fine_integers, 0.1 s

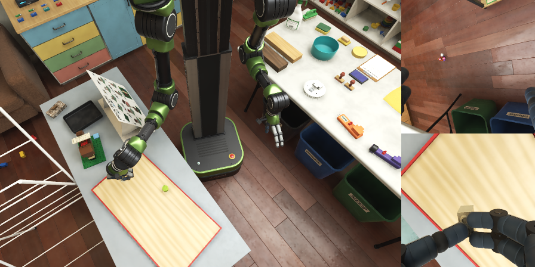R 423 -530 954, 0 -10 -99, -1 99 -10, 0, tips 0 -9 130, 12 7 131, -12 8 131. L 369 236 953, 55 3 -84, -83 -5 -55, 126, tips 0 75 145, 12 -74 147, -12 -73 147. Base. Camera 886 -203 2107, -47 7 -88, 20 98 -3
42347,-53040,95438,90,-31354,1619,0,0,-865,12978,1151,748,13092,-1152,783,13095,36936,23567,95298,-19357,18338,-5487,12610,0,7516,14544,1151,-7408,14654,-1152,-7347,14655,0,0,0

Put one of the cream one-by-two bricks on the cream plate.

42014,-53393,94846,625,-31435,1630,19,0,235,12278,1152,-52,12692,-1152,-17,12695,36948,23569,95293,-19351,18336,-5475,12610,0,7519,14542,1152,-7410,14652,-1151,-7345,14657,-4,3,-1
